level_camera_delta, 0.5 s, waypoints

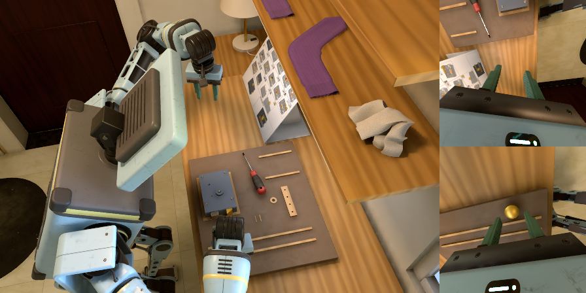R -34 1065 416, 0 100 0, -98 0 -17, 48. L -103 846 907, 0 100 1, -98 0 20, 48. Base. Camera 1152, -6 78 63, 100 7 0

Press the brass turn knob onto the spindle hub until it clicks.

R502553500500500500500 L500500500
